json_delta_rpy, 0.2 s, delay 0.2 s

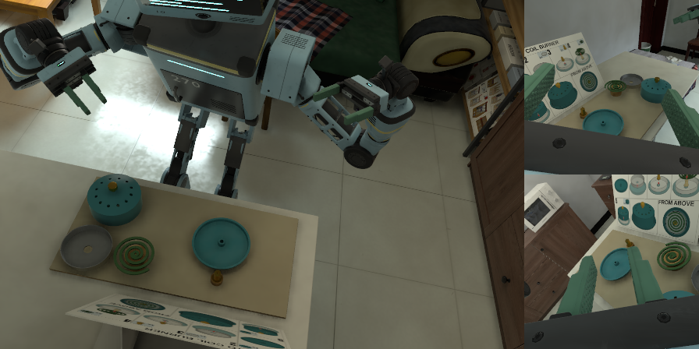R 489 -115 351, 43 85 -29, 81 -51 -30, 33. L 302 397 383, 73 -68 -8, -67 -70 -24, 110. Base. Camera 1111 364 1067, -63 -7 -78, -28 95 14

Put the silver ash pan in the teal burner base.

{"right": {"position": {"x": 32.1, "y": -1.5, "z": -35.1}, "rotation": {"roll": -3.5, "pitch": -0.4, "yaw": -1.6}, "grip": 0.27}}
